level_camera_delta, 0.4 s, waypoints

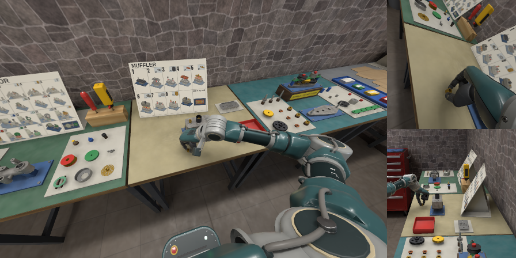R -25 522 331, -1 100 0, -87 -1 49, 1, tips 15 36 125, 16 58 125, 7 45 63, -10 43 56, -22 41 51. Base. Head -16 49. Camera 547, 0 75 66, 100 0 0

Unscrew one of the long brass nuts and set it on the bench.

R500509500500500500499t501513495i502487495m500500500r500500500l500500500 E500500
